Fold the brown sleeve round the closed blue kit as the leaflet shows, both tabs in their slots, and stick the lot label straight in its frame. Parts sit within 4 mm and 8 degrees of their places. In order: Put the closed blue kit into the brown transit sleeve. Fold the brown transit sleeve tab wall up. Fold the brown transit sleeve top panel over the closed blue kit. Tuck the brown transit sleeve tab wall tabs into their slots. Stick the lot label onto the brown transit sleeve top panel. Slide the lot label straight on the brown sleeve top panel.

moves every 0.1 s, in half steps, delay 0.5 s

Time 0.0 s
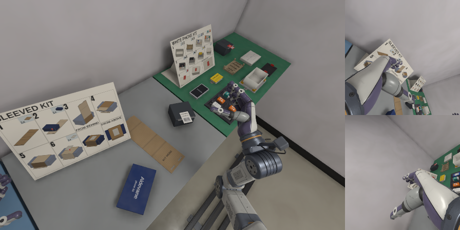C552 R553590340419492558558480579096t515488623i521606624m504606625r487607622l472604602e587682294 L419617271567491574573488433096t515512623i521394624m504394625r487393622l472396602e436679169

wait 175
R500498500 L500498500
R500488500e500488500 L500488500e500488500
R500474500e500474500 L500474500e500474500
R500460500e500460500 L500460500e500460500
R502450499e501450506 L502450499e498452501
R500446500e502446508 L500446500e496450502
R500448500e501448506 L500448500e496452502
R500454500e501454502 L500454500e498454501
R500456500e500456500 L500456500e500456500
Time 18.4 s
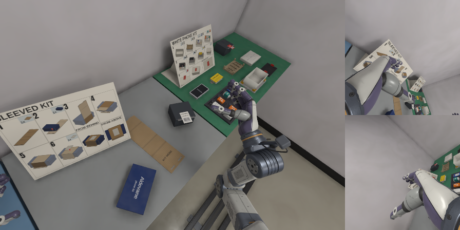C552 R553587340419492558558480579096t515488623i521606624m504606625r487607622l472604602e587679294 L419614271567490574573488433096t515512623i521394624m504394625r487393622l472396602e436677169

R500458500e499458498 L500458500e500458500
R500458500e499458498 L500458500e500458500
R500458500e500458500 L500458500e500458500
R500456500e500456500 L500456500e500458500
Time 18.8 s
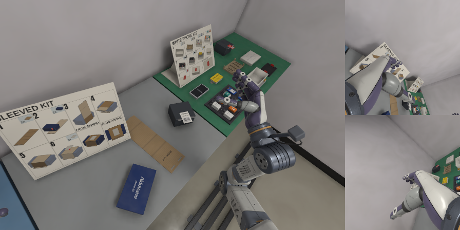C552 R553577340419492558558480579096t515488623i521606624m504606625r487607622l472604602e588669295 L419604271567491574573488433096t515512623i521394624m504394625r487393622l472396602e435667169

R500458500e499458498 L500458500e500458500
R500458500e499460498 L500458500e502458499
R500464500e498466492 L500464500e504460498
R500476500e499476487 L500476500e505470498
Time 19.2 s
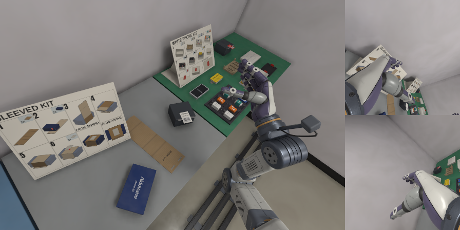C552 R553568340419492558558480579096t515488623i521606624m504606625r487607622l472604602e588660295 L419595271567491574573488433096t515512623i521394624m504394625r487393622l472396602e435658169

hold
hold
hold
hold
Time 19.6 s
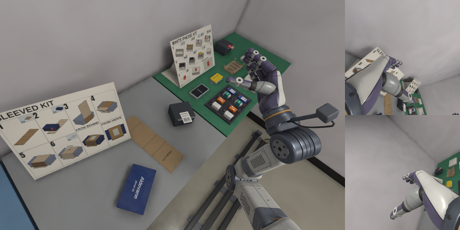C552 R553559340419492558558480579096t515488623i521606624m504606625r487607622l472604602e587651295 L419586271567491574573488433096t515512623i521394624m504394625r487393622l472396602e435649169

hold
hold
hold
B500494501
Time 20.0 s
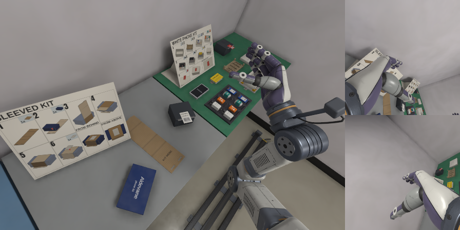C552 R553556340419492558558480579096t515488623i521606624m504606625r487607622l472604602e587648294 L420583270567491574573488433096t515512623i521394624m504394625r487393622l472396602e436646169

B500483503
B500470506
B500459508
B500449510
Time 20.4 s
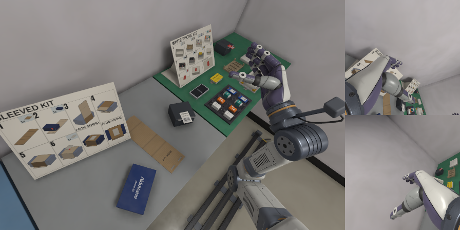C552 R553556340419492558558480579096t515488623i521606624m504606625r487607622l472604602e587648294 L419583271567491574573488433096t515512623i521394624m504394625r487393622l472396602e436646169

B499442511
B498438513
B498436513
B498437513
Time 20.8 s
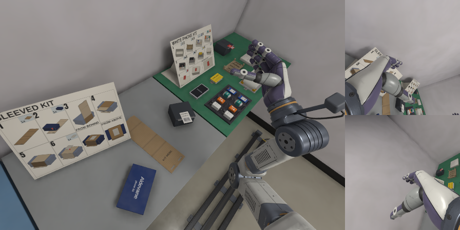C552 R554555342419492558558480579096t515488623i521606624m504606625r487607622l472604602e591648299 L421583272566490574573488433096t515512623i521394624m504394625r487393622l472396602e440645172

B497441512
B497446511
B497456509
B497466507
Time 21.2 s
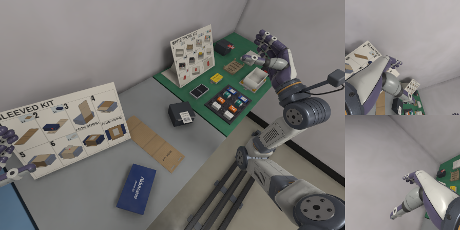C552 R568556362417492555555480581096t515488623i521606624m504606625r487607622l472604602e604648317 L437583287564491577576488436096t515512623i521394624m504394625r487393622l472396602e458645186

B498478504
hold
hold
hold
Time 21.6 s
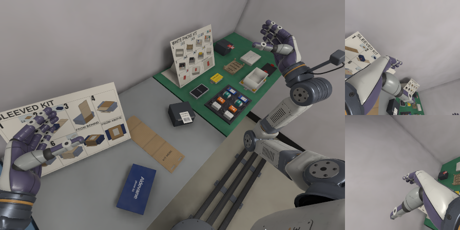C552 R581556381415492551552481583096t515488623i521606624m504606625r487607622l472604602e618648337 L453583301561491579578488439096t515512623i521394624m504394625r487393622l472396602e476646200

hold
hold
hold
hold
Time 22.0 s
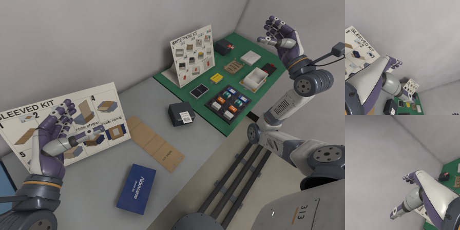C552 R586556388414492550551481584096t515488623i521606624m504606625r487607622l472604602e624648345 L459583307560491580579488440096t515512623i521394624m504394625r487393622l472396602e484646206

hold
hold
hold
hold
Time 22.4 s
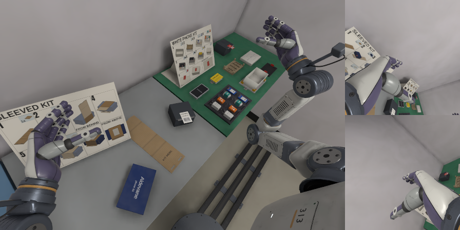C552 R585556387414492550551480584096t515488623i521606624m504606625r487607622l472604602e623648344 L458583306560490580579488440096t515512623i521394624m504394625r487393622l472396602e484645206

hold
hold
hold
hold
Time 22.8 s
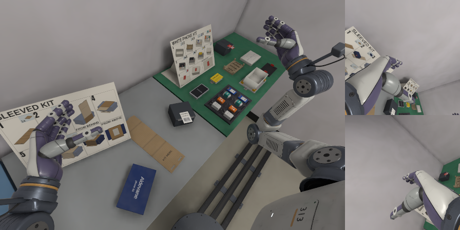C552 R585556387414492550551480584096t515488623i521606624m504606625r487607622l472604602e624648345 L458583306560491580579488440096t515512623i521394624m504394625r487393622l472396602e484645206

hold
hold
hold
hold
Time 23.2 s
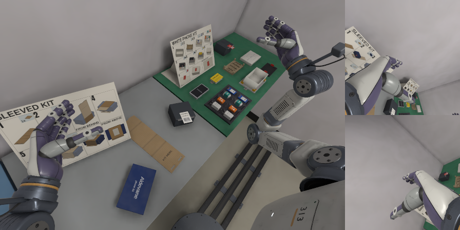C552 R586556387414492550551480584096t515488623i521606624m504606625r487607622l472604602e624648345 L459583306560491580579488440096t515512623i521394624m504394625r487393622l472396602e484645206

hold
hold
hold
hold
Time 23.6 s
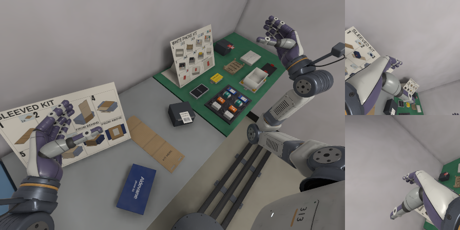C552 R585556387414492550551480584096t515488623i521606624m504606625r487607622l472604602e624648345 L459583306560491580579488440096t515512623i521394624m504394625r487393622l472396602e484645206

hold
hold
hold
hold
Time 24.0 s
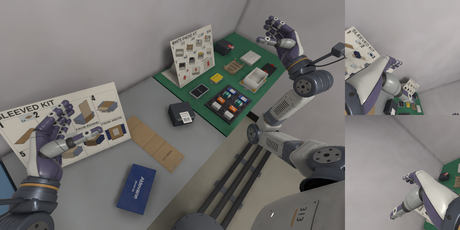C552 R585556387414492550551480584096t515488623i521606624m504606625r487607622l472604602e624648345 L458583306560491580579488440096t515512623i521394624m504394625r487393622l472396602e484645206

hold
hold
hold
hold
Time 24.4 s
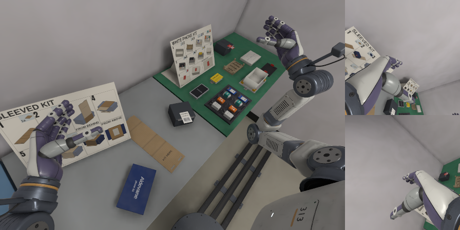C552 R585556387414492550551480584096t515488623i521606624m504606625r487607622l472604602e624648345 L458583306560491580579488440096t515512623i521394624m504394625r487393622l472396602e484645206

hold
hold
hold
hold
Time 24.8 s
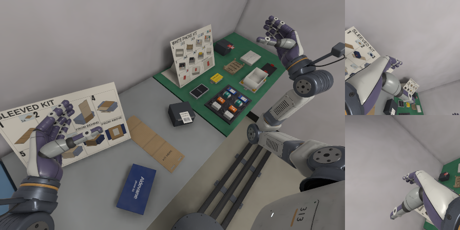C552 R585556387414492550551480584096t515488623i521606624m504606625r487607622l472604602e624648345 L459583306560491580579488440096t515512623i521394624m504394625r487393622l472396602e484645206

hold
hold
hold
hold
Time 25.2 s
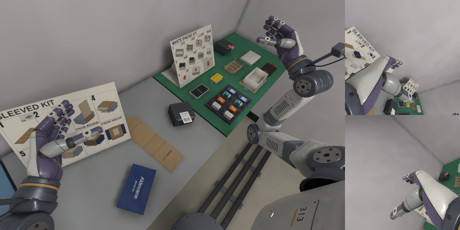C552 R585556387414492550551480584096t515488623i521606624m504606625r487607622l472604602e624648345 L458583306560491580579488440096t515512623i521394624m504394625r487393622l472396602e484645206

hold
hold
hold
Lt500503499i500496498m500499499
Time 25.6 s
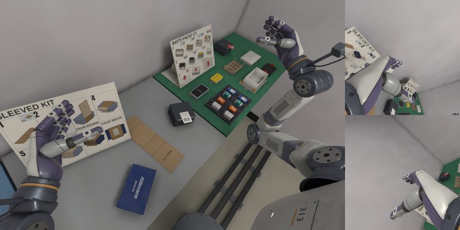C552 R585556387414492550551480584096t515488623i521606624m504606625r487607622l472604602e624648345 L458583306560491580579488440096t515512623i521394624m504394625r487393622l472396602e484645206

Lt499510495i500489494m500492496r500496498l500498499
Lt499517491i500483490m500488493r500492495l499493495
Lt501519487i500479485m500481487r500483489l499487490
Lt502514489m500487490r500482487l499486488
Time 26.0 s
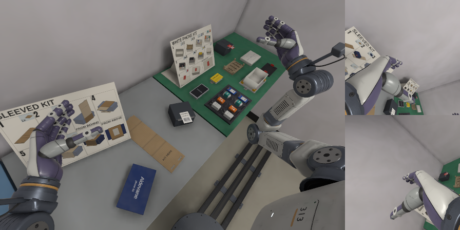C552 R585556387414492550551480584096t515488623i521606624m504606625r487607622l472604602e624648345 L458583306560491580579488440096t515512623i521394624m504394625r487393622l472396602e484645206

Lt500508492i500491491m500491492l498486486
Lt501503496i500496495m500495495r500493494
Lt498501499
Lt500500499i500500499r500498498
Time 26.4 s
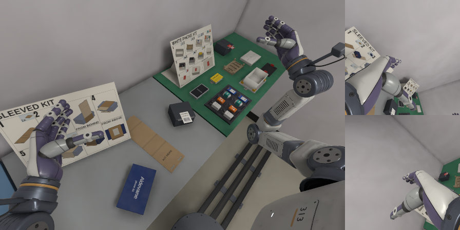C552 R585556387414492550551480584096t515488623i521606624m504606625r487607622l472604602e624648345 L458583306560491580579488440096t514522618i521387621m504386621r487389619l472393601e484645206

Lm500499500l500499499
Ri499500500m500491500r500498500
Ri497500500m500470494r500475500l501490505
Ri495500500m501448474r501445484l504460505
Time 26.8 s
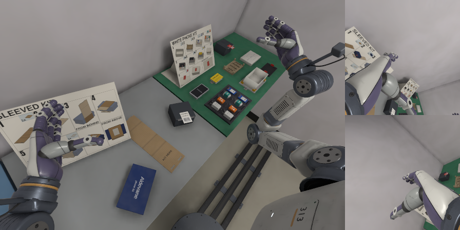C552 R585556387414492550551480584096t515488623i521606624m504606625r487607622l472604602e624648345 L458583306560491580579488440096t515536607i521370608m504372609r487371606l470376585e484645206

Rm502451454r502443458l507439483
Ri497500500m502473459r502465448l506451456
Rr501489468l503479458
Rm500499493r501499490l500497478
Rr501500498l500501492
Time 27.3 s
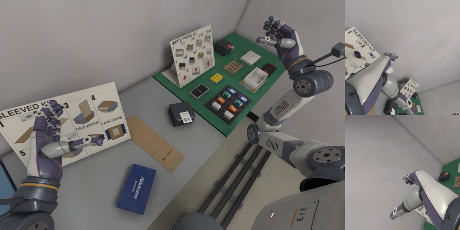C552 R585556387414492550551480584096t515488623i520606624m504592624r487598622l472602604e624648345 L458583306560491580579488440096t516536606i521370607m504369608r487369604l469375583e484645206

Rr500500498
R490506502501500497500t500510501i500485501r500500496l500501497 L502504499496500502500t500493507i500510509m500511509r500511509l502509510
R471520504500502491500t500512502i500484500 L506514499492498506500t500488510i500512510m500512510r500512510l503510511
R451534507499502483500t500513500i500487495 L513524499487496510500i500511508m500508506r500510508l502506506
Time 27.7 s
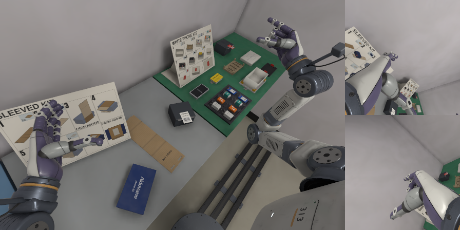C552 R585556387414492550551480584072t515488623i515605624m506544578r489540574l479538574e624648345 L458583306560491580579488440096t516536606i521370607m504369608r487369604l469375583e484645206

R436544505499502478500t500510496i501487483 L514532496482494515500t500494505i500501501m500501500l501503503
R428554502500500476500t500511489i501489484 L513536494479494516500t500499500i500503501m500502500r500502501
R423562500502500475500t501512483i500497492e507520477 L514540492477494517500t500506496i500501501m500503502
R417572496503498472500t500506489i500499497 L516544493476494520500t500502498
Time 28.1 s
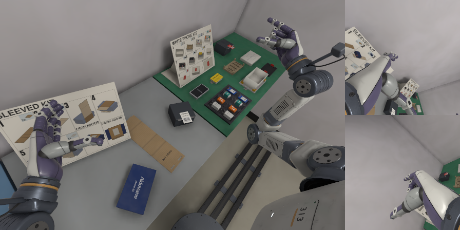C552 R585556387414492550551480584067t515491624i515600625m506544575r490540568l479539560e624649344 L459584306560491580579488440096t515535608i521373609m504372611r487372607l470377586e484645206

R413580493505494472500t500505493i500499499 L516546493474492521500
R412588490506490471500t499502501i500497499m500500499r500500499 L518550492472492520500t499497502
R411594488506488471500t500502498i500499500e517524466 L519554494472492520500t500495503i500503502m500501501
R408602482506484471500t500503499i500496499e523520468 L522558494470492520500t500486506i500509503m500505501
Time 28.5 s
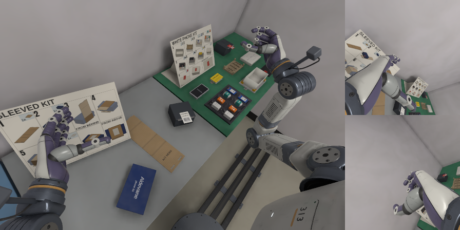C552 R575564388414502551549474583041t515506622i516580613m506544575r490540566l478539559e623651342 L461589305557503582582489443096t516524616i521381616m504380616r487381615l472385595e483645202

R410606482507478473500t500500498i500501500e526516470 L524560495468492521500t500498501i500500499m500499500
R412610481505472473500e529512476 L526562495467492519500t500503499i500496498m500498499
R414612480505470473500r500500501e531504486 L528564498469492519500
R418614478505466473500e531494501 L530564499469492519500
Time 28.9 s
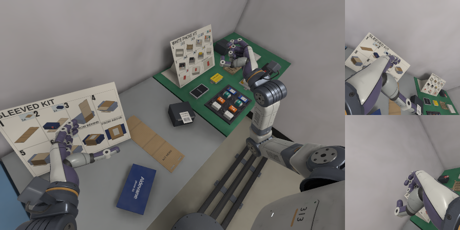C552 R556582387415520549539462584029t516516608i516577608m506544574r490540566l478539559e625656335 L464600304550528582586491450096t515526615i521383617m504383619r487382615l472385594e482644196

R421614477504464474500e531484515 L530568499469490519500
R426614477504460474500 L532570498470490516500
R430610477502458475500 L533570500474488514500
R435608477502458475500 L534574498477488513500
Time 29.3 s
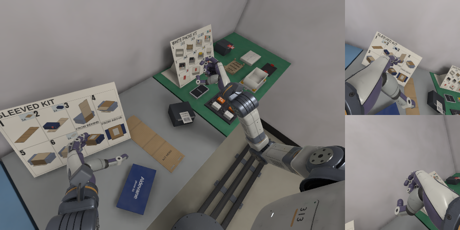C552 R537604383414535538518452586028t516517607i516576607m506544574r490540566l478539559e629660329 L468614302540552576590493457096t515521618i521385618m504383619r487382615l472385594e481643193

R440604479501460473500 L531574497479488512500
R444602479500464471500 L530576493483490510500
R446598483497468470500 L529576491485492511500
R449596484495474469500 L528576489486492508500
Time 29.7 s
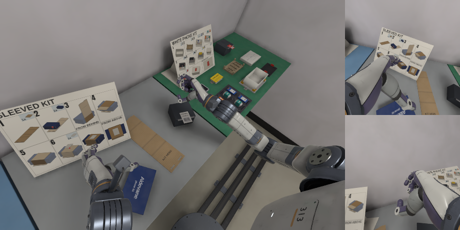C552 R520628377415550518488448585029t516517607i516577608m506544574r490540566l478539559e635658331 L474628301527571565594496465096t515523617i521383617m504383618r487382615l472385594e482643194

R451592485492478468500e446460546 L527574488488494508500e523522487
R455586483491484467500e438468537 L525572487489496505500e521518484
R460578485492488464500e433476526 L522568486491496504500e519516480
R465572481491490462500 L522562486493498503500
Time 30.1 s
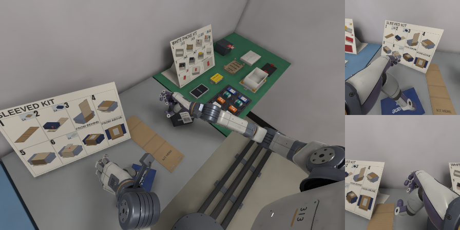C552 R509648372423563498459452577029t516517607i516577608m506544574r490540566l478539559e635650341 L480642301516581556596500473096t515523617i521383617m504383618r487382615l472385594e486648196

R473562479492490464500 L519556485493498503500
R480552481493492466500 L518550485495500502500
R484540483495492469500 L517544488495500502500
R488528488495494476500 L513532490
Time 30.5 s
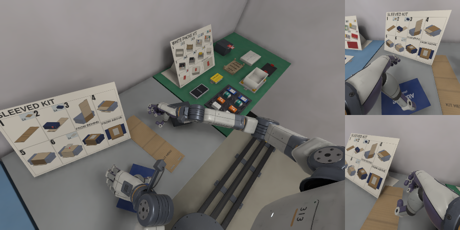C552 R498671367442579482435468569029t516517607i516577608m506544574r490540566l478539559e625643349 L485659298508587548597503477096t515523617i521383617m504383618r487382615l472385594e491653194

R495514494 L506516495
hold
hold
hold
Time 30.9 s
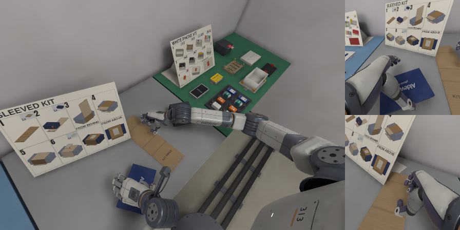C552 R493685363465590474425490565029t516517607i516577608m506544574r490540566l478539559e612640352 L489671294505590544598505479096t515523617i521383617m504383618r487382615l472385594e495656190

L500500500
hold
hold
hold
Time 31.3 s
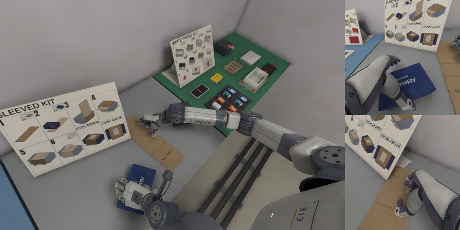C552 R492689361476593471423500563029t516517607i516577608m506544574r490540566l478539559e606639352 L491675293505590543598505479096t515523617i521383617m504383618r487382615l472385594e497657188

hold
hold
hold
hold
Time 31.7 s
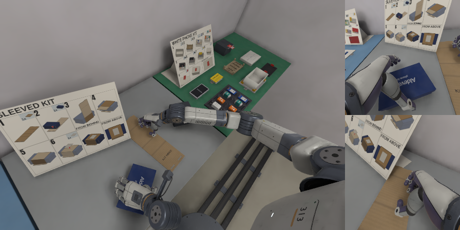C552 R492689361476593471423500564029t516517607i516577608m506544574r490540566l478539559e606639352 L491675293505590543598505479096t515523617i521383617m504383618r487382615l472385594e497657188

hold
hold
hold
hold
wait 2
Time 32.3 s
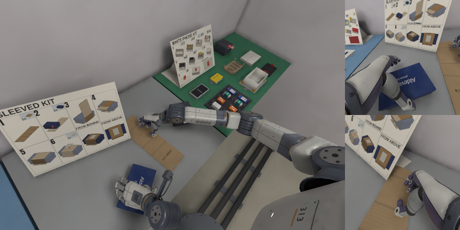C552 R492688361476593471423500564029t516517607i516577608m506544574r490540566l478539559e606639352 L491675293505590543598505479096t515523617i521383617m504383618r487382615l472385594e497657188

hold
hold
hold
hold
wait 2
